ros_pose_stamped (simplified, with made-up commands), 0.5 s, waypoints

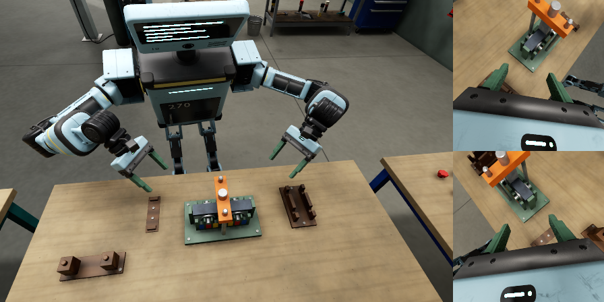R 497 -163 213, 38 51 -77, 81 -59 0, 80. L 546 238 220, 25 -60 -76, -92 -39 0, 80. Base. Camera 919 -72 797, -62 19 -76, 25 97 4
right_pose: {position: {x: 0.4969, y: -0.1632, z: 0.2128}, orientation: {x: -0.839, y: -0.427, z: -0.302, w: 0.153}}
right_gripper: {position: 0.0799}
left_pose: {position: {x: 0.5463, y: 0.2377, z: 0.2200}, orientation: {x: 0.782, y: -0.519, z: 0.286, w: 0.193}}
left_gripper: {position: 0.0796}
base: {forward: 0.0000, left: 0.0000, turn_left: 0.000}

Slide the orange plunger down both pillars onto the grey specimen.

finished: true
